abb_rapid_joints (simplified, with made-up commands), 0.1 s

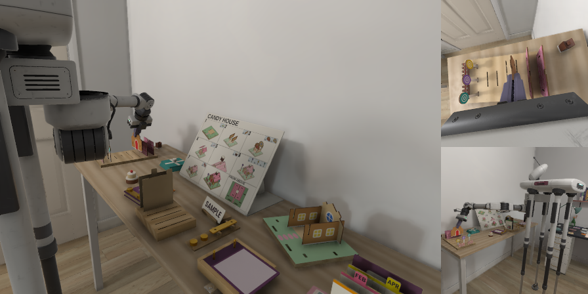R joints -90 96 99 57 111 74 107, 527 706 948, -11 52 -85, 98 21 0, 2. Torso joints 649. Base. Camera 210 -676 1301, 50 82 -29, 86 -51 4
MoveAbsJ [-90.3,95.8,99.4,57.0,110.8,74.2,106.5], v10, fine, tool0;
g_MoveTo 2.0;
Set_torso [649.0];
Set_base [0.0,0.0,0.0];

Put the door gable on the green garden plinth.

MoveAbsJ [-89.7,98.8,99.4,62.8,110.1,82.7,93.3], v300, fine, tool0;
g_MoveTo 0.0;
Set_base [0.1,0.0,0.0];
